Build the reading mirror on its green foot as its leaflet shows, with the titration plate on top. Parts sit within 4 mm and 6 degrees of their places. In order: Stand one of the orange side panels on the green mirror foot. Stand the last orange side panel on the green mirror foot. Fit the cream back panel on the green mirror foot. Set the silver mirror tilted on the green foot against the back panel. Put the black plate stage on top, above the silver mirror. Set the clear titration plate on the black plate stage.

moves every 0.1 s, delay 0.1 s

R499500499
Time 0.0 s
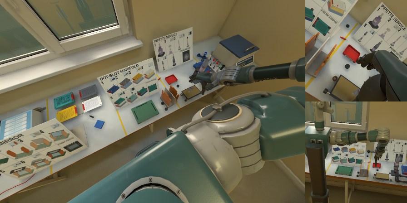C563 R571638347500600500449500586096t515488623i521606624m504606625r487607622l472604602e610527282 E469563

R497500500500503500500t500506501i500494501m500494500r500494500l500496502
R493500501500508500500t500511501i500489501m500488500r500488500l500491504
R489499502500513500500t500511501i500488501m500488500r500488500e512529481
R485500504500520499500t500512500i500488500m500488500r500488500e510534486
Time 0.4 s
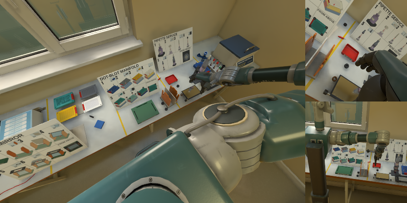C563 R570638348500600500455500589085t515496624i521596626m504597625r488597622l472598605e611531279 E469563

R480501507500526499500t500512500i500489500m500488500r500488500l501495503e506535497
R476503510501530499500t500512500i500490500m500488500r500488500l501490503
R475504511501533500500t500512500i500489500m500488500r500488500l500485502
R475507511501534500500t500511500i500489500m500488500r500488500l500485501
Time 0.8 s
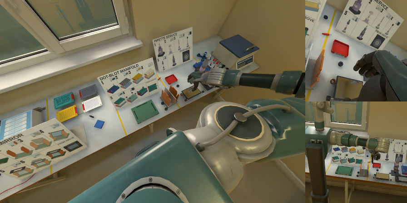C563 R562639351500600500490500600056t515511624i521582626m504582625r488582622l473588609e614545277 E469563

R475509511501534500500t500510500i500488500m500488500r500489500l500488500
R476513510500534500500t500509500i500494500m500495500r500495500l500495500
R476518509500534500500t500502500i500495500m500496500r500496500l500495500
R476522509500534500500t500503500
